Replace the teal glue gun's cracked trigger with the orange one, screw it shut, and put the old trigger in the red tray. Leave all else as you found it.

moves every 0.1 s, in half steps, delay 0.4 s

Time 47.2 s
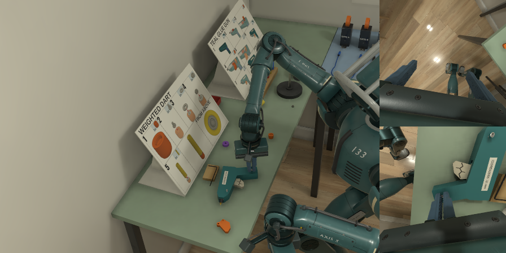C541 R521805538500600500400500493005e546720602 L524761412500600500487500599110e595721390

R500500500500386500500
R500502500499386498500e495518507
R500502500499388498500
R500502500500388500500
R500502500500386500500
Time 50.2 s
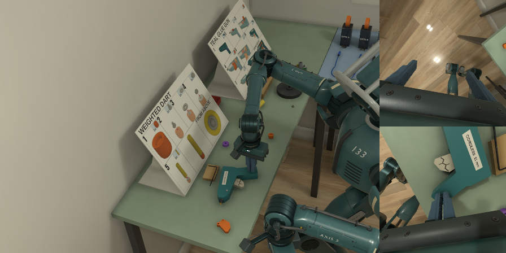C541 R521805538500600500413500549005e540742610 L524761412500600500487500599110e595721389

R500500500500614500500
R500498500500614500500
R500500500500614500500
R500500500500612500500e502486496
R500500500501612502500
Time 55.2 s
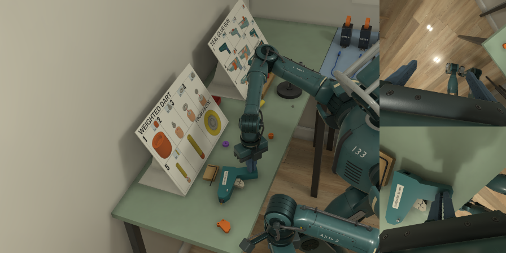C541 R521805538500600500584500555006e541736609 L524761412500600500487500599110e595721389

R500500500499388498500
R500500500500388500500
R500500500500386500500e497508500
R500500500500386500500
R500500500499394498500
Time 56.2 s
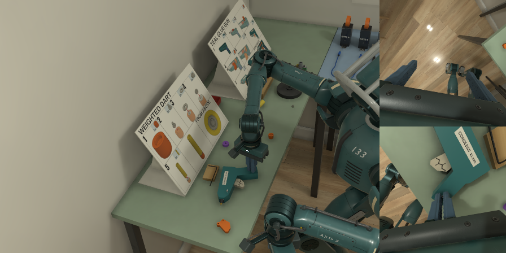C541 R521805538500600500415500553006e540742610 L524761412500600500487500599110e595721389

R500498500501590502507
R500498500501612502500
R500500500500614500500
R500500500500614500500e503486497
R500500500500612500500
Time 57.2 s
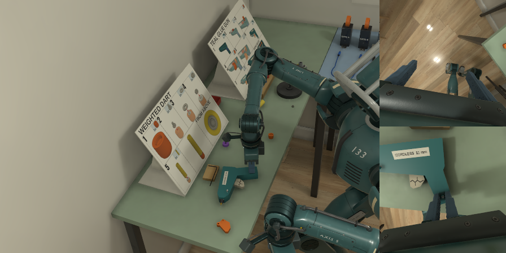C541 R521805538500600500518500598013e541739609 L524761412500600500487500599110e595721389

R500500500500612500500
R500500500500614500500
R498500501500614500500e503484495
R500500500500614500500
R500500500500614500500
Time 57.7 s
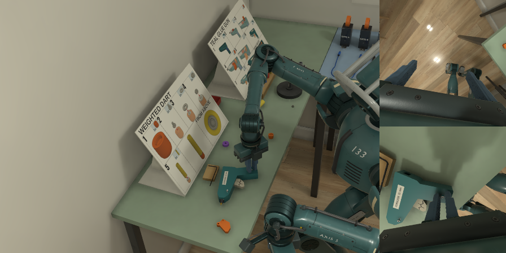C541 R521804538500600500594501535013e541736609 L524761412500600500487500599110e595721389

R500500500500614500500e503484495
R500500500501612502500
R500498500501612502500
R500500500500614500500e505482493
R500500500500614500500
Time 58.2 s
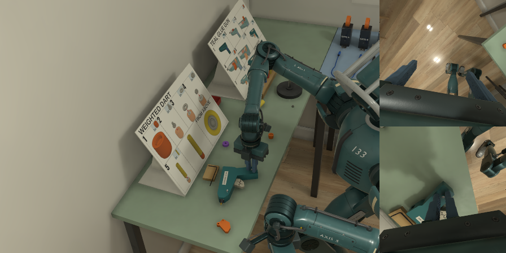C541 R521805538500600499578499438013e542733608 L524761412500600500487500599110e595721389

R500500500500612500500
R500500500500612500500e505480491
R500500500500614500500
R500500500502614499500
R500500500502614499500
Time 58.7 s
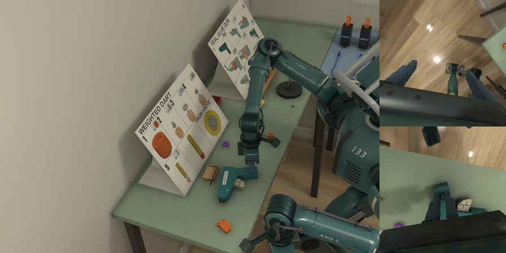C541 R521805538500600499487499401013e543728606 L524761412500600500487500599110e595721389

R500500500501614502500e506474485
R500502500501606502487
R500502500500566500500
R500502500500516500500
R500500500500456500500
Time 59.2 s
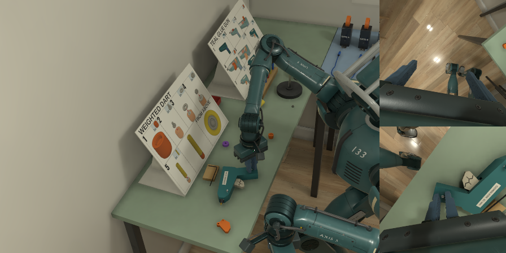C541 R521805538500600500408500460013e544723604 L524761412500600500487500599110e595721389

R500500500500412500500
R500500500499392498500e494520512
R500500500499386498500
R500500500500386500500
R500500500500386500500
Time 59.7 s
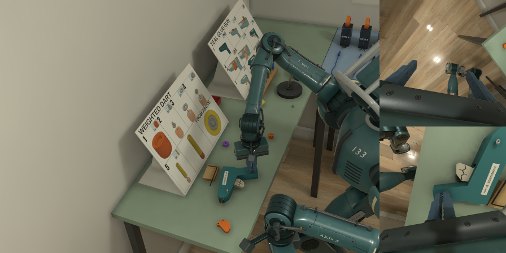C541 R521805538500600500403500477006e545721602 L524761412500600500487500599110e595721389

R500500500500388500500e496516508
R500500500500386500500
R500500500499386498500
R500500500499386498500e498516507
R500502500499388498500
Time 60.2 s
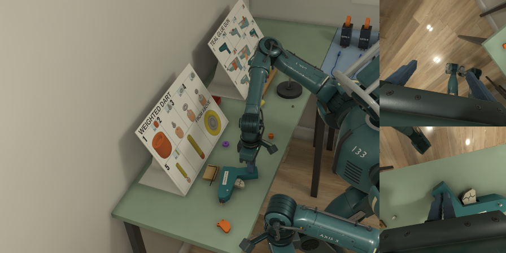C541 R521805538500600500469500405006e543727605 L524761412500600500487500599110e595721389

R500502500500388500500
R500502500500386500500
R500502500499386498500e497512503
R500502500499386498500
R500502500499388498500
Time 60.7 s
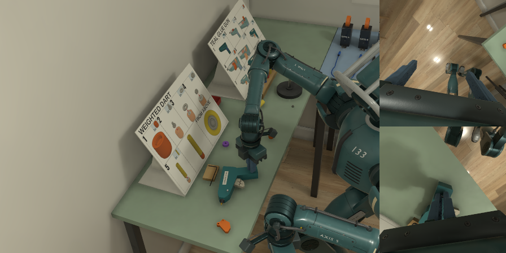C541 R521805538500600500565500424006e542731607 L524761412500600500487500599110e595721389

R500502500497388500500
R500502500499386498500e498510504
R500502500500386500500
R499502498500388500500
R499502498500386500500
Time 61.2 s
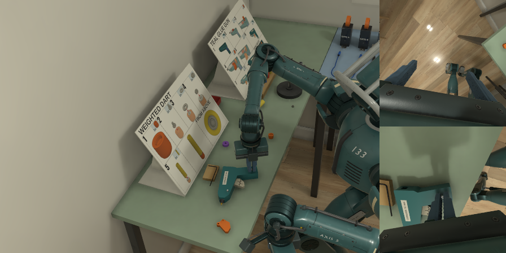C541 R521805538500600500599500516006e542735608 L524761412500600500487500599110e595721389

R500502500499388498500e500508503
R500502500499388498500
R500502500500386500500
R500502500500386500500e498510504
R500502500499388498500
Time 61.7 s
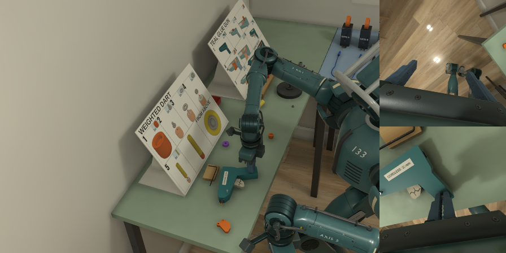C541 R521805538500600500537500593006e541739609 L524761412500600500487500599110e595721389

R500502500499388498500
R500502500500394500500e498508501
R500502500500432500500
hold
hold
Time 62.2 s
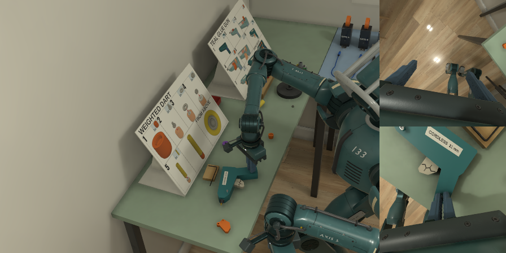C541 R521805538500600500440500580006e541741610 L524761412500600500487500599110e595721389

hold
R502500499500546500510
R502500499500592500507e502490499
R500498500500612500500
R500498500500614500500
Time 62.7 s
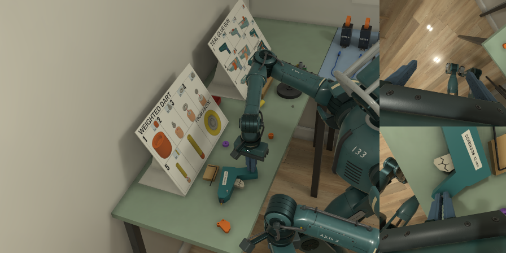C541 R521805538500600500413500549006e540742610 L524761412500600500487500599110e595721389

R500498500500614500500e503488497
R500500500500614500500
R500500500500612500500
R500500500500612500500e502486496
R500500500501614502500
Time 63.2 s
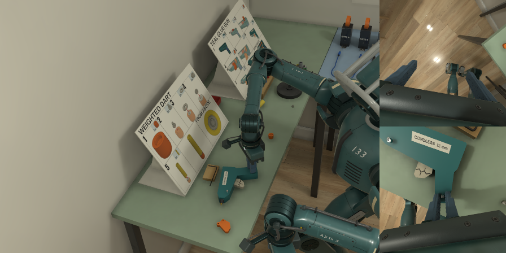C541 R521804538500600500478500598013e541741610 L524761412500600500487500599110e595721389

R500500500501614502500
R500500500500614500500e502488496
R500500500500614500500
R500500500500612500500
R500500500500612500500e503484495
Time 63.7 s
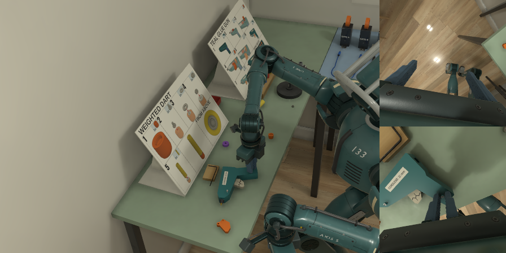C541 R521804538500600500572501569013e541737609 L524761412500600500487500599110e595721389

R500500500500612500500
R500500500500614500500
R500500500501614502500e503484495
R498500501503612500500
R500498500500612500500
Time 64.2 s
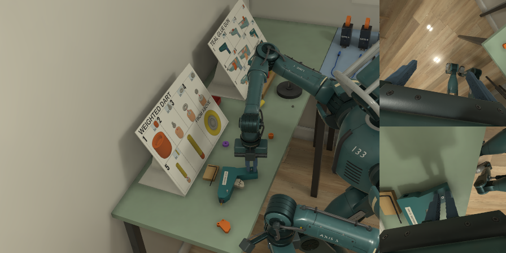C541 R521804538500600499597500474013e542734608 L524761412500600500487500599110e595721389

R500500500500612500500e505482493
R500500500500614500500
R500500500501614502500
R500500500501614502500e505478491
R500500500500612500500
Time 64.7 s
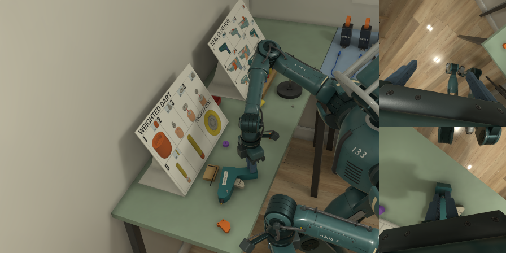C541 R521804538500600499528499404013e543730607 L524761412500600500487500599110e595721389

R500500500500612500500
R500500500500612500500e506476488
R500500500500614500500
R500502500500606500487
R500502500502568499500
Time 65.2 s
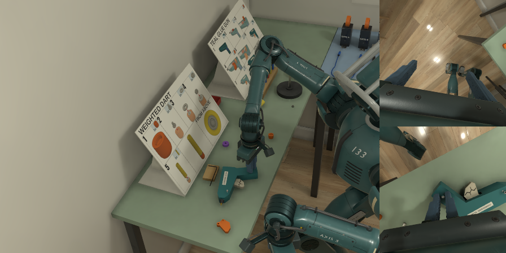C541 R521804538500600499432499426013e544725605 L524761412500600500487500599110e595721389

R500500500500516500500
R500500500500456500500
R500500500500412500500
R500502500500392500500e495518509
R500502500500388500500
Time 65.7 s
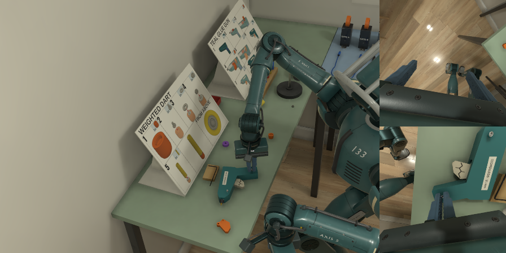C541 R521805538500600500400500498006e545720602 L524761412500600500487500599110e595721389

R500502500500386500500
R500502500499386498500
R500502500499386498500e496518508
R500502500500388500500
R500502500500388500500
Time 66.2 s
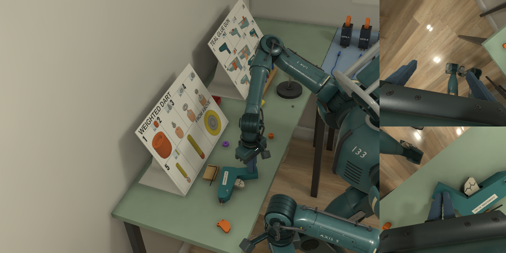C541 R521805538499600500433500425005e544724604 L524761412500600500487500599110e595721389

R500502500500386500500
R500502500499386498500e497514505
R500502500499386498500
R500502500499388498500
R500502500500386500500
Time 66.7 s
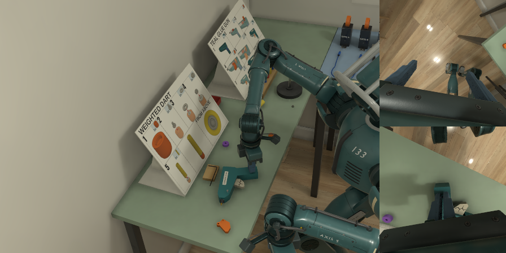C541 R521805538500600500529500404005e543729606 L524761412500600500487500599110e595721389

R500502500500386500500e497512503
R500502500500388500500
R500502500499388498500
R500502500499386498500
R500502500499386498500e498510504
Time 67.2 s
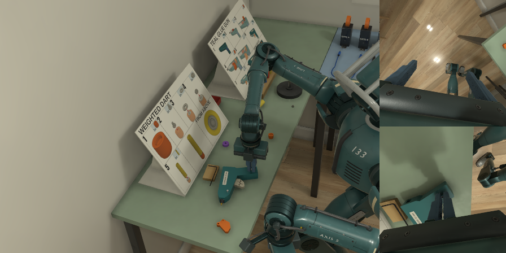C541 R521805538500600500597500476005e542734608 L524761412500600500487500599110e595721389

R500502500500388500500
R500502500500388500500
R500502500499386498500e499512506
R500502500499386498500
R500502500500388500500
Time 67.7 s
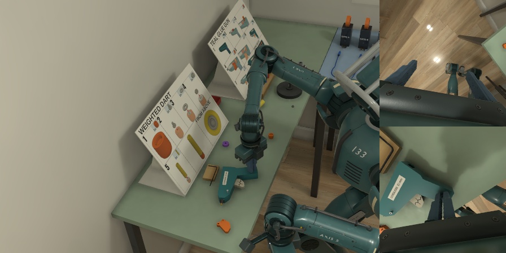C541 R521805538500600500571500571005e541737609 L524761412500600500487500599110e595721389

R500502500500388500500e498508501
R500502500499386498500
R500502500499386498500
R500502500500396500500e498508501
R500502500500432500500
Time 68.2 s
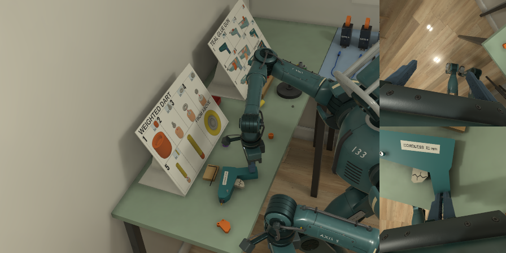C541 R521805538500600500477500597005e541740610 L524761412500600500487500599110e595721389

hold
hold
R500502500500500500500
hold
R500502500500508500510
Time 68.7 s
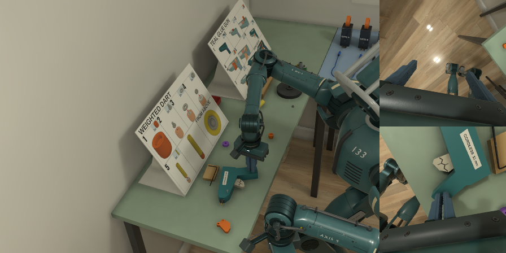C541 R521804538500600500413500550005e540742610 L524761412500600500487500599110e595721389

R500500500500548500508
R500500500500588500500
R499498498500608500500e501486494
R500498500500614500500
R500498500500614500500
R500500500500614500500e503486497
R500500500501614502500
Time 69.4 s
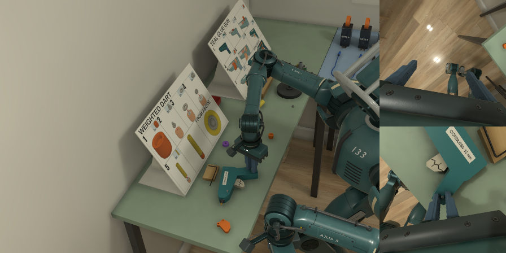C541 R521805538500600500433500574013e540742610 L524761412500600500487500599110e595721390

R500500500501612502500
R500500500500612500500
R500500500500614500500e502486496
R500500500500614500500
R500500500500612500500
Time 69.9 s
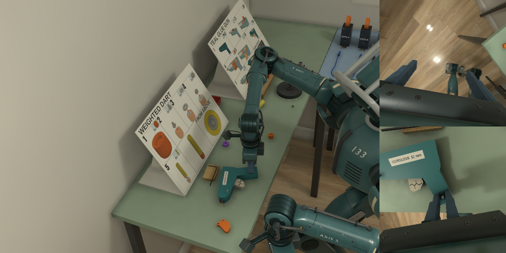C541 R521804538500600500529500596013e541738609 L524761412500600500487500599110e595721389

R500500500500612500500e503486495
R500500500501614502500
R500500500501614502500
R500500500500614500500e503484495
R500500500500612500500
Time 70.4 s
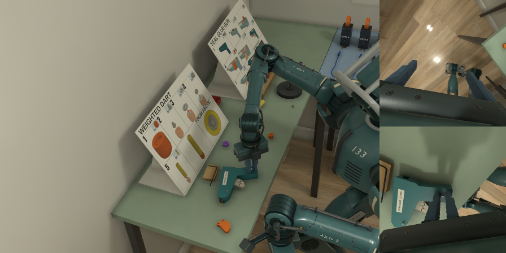C541 R521804538500600499597500525013e542736609 L524761412500600500487500599110e595721389

R500500500500614500500
R500500500500614500500e505482496
R500500500500614500500
R500498500501612502500
R500500500503612500500e504480489
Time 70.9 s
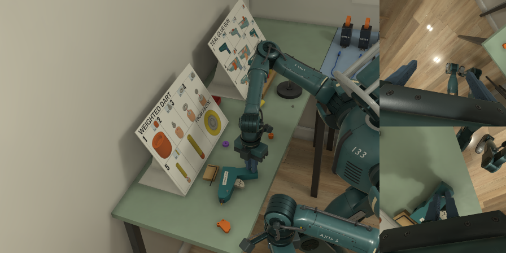C541 R521804538500600499571500430013e543731607 L524761412500600500487500599110e595721389

R500500500502614499500
R500500500500614500500
R500500500500612500500e505478491
R500500500501612502500
R500500500501612502500
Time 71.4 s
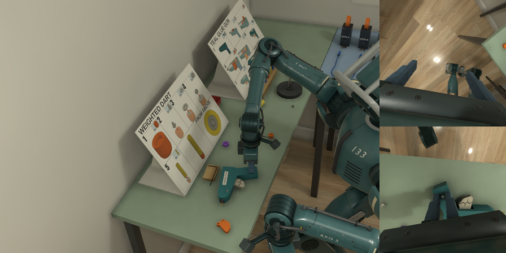C541 R521804538500600500477500403013e544727606 L524761412500600500487500599110e595721389

R500502500500606500487
R500502500500568500500
R500500500500518500500
R500500500500456500500
R500500500500412500500e496514508
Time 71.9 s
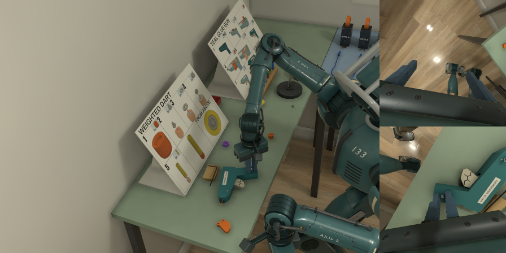C541 R521804538500600500405500469013e545721603 L524761412500600500487500599110e595721389

R500500500500392500500
R500500500499388498500
R500500500499386498500
R500502500500386500500e495518509
R500502500500388500500
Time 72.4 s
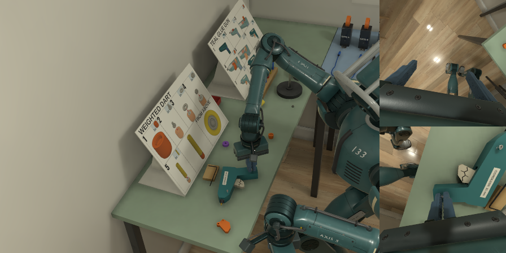C541 R521805538500600500406500467006e545722603 L524761412500600500487500599110e595721389

R500502500500386500500
R500502500499386498500e496516508
R500502500499388498500
R500502500500388500500
R500502500500388500500
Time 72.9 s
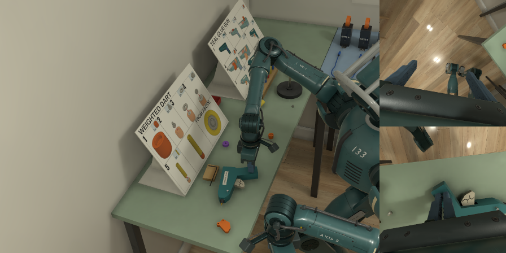C541 R521805538500600500479500402006e543727606 L524761412500600500487500599110e595721389

R500502500499386498500e498516507
R500502500499386498500
R500502500499388498500
R500502500500388500500e497512503
R500502500500386500500
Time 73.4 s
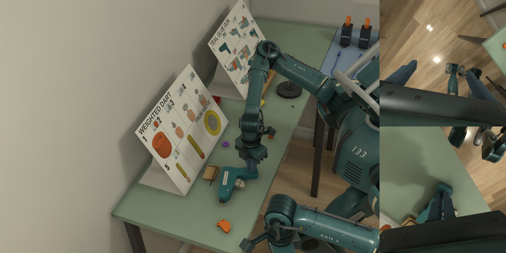C541 R521805538500600500573500431006e542732607 L524761412500600500487500599110e595721389

R500502500499386498500
R500502500499386498500e499510506
R500502500499386498500
R500502500500386500500
R500502500500388500500e497510500
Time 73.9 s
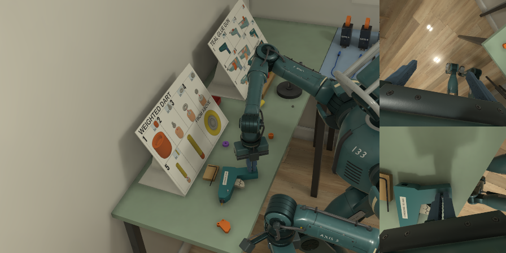C541 R521805538500600500596500526006e541735608 L524761412500600500487500599110e595721389

R500502500499388498500
R499502498499388498500
R499502498499386498500e497508500
R500502500500386500500
R500502500498386501500
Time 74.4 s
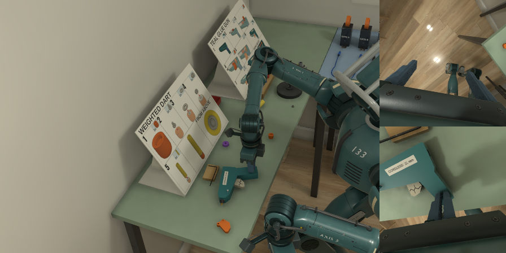C541 R521804538500600500527500596006e541739609 L524761412500600500487500599110e595721389

R500502500499394498500
R500502500499432498500
hold
hold
hold
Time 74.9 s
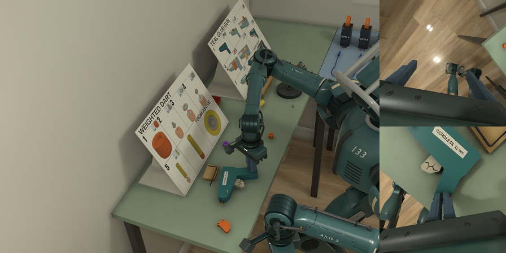C541 R521804538500600500432500573006e540741610 L524761412500600500487500599110e595721389

R500502500500500500510
R500502500500500500507
hold
hold
R500498500500526500500e502490499
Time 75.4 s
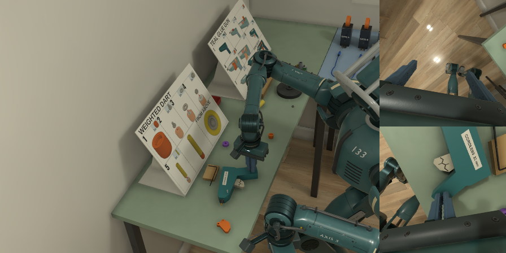C541 R521804538500600500413500550006e540743610 L524761412500600500487500599110e595721389

R500498500500568500500
R499496498501600502500
R500498500500612500500e502488496
R500500500500612500500
R500500500500612500500
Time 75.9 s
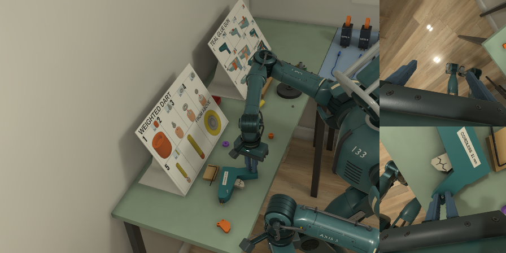C541 R521805538500600500420500560013e540742610 L524761412500600500487500599110e595721389

R500500500500614500500e502488496
R500500500500612500500
R500500500501612502500
R500500500500612500500e503486497
R500500500500612500500
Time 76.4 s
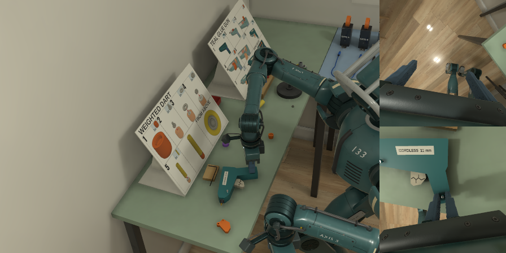C541 R521804538500600499508501600013e541740610 L524761412500600500487500599110e595721389

R500500500500614500500
R500500500500614500500e503484495
R500500500500612500500
R500498500503612500500
R500500500502612499500
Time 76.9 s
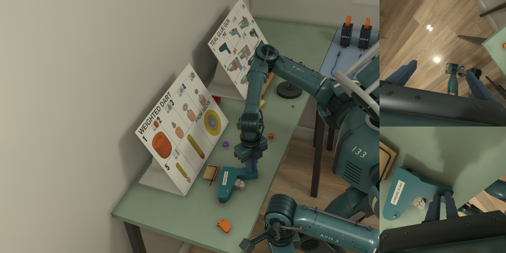C541 R521804538500600499589500545013e542736609 L524761412500600500487500599110e595721389

R500500500500612500500e505484496
R500500500501614502500
R500500500501614502500
R500500500500612500500
R500500500500612500500e505480493
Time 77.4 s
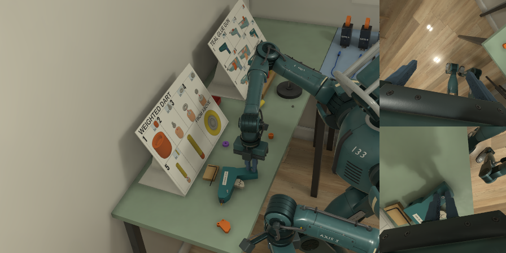C541 R521804538500600499585499448013e542733608 L524761412500600500487500599110e595721389

R500500500501612502500
R500500500501612502500
R501502502500614500500
R500502500500588500500e504482492
R500502500500544500500
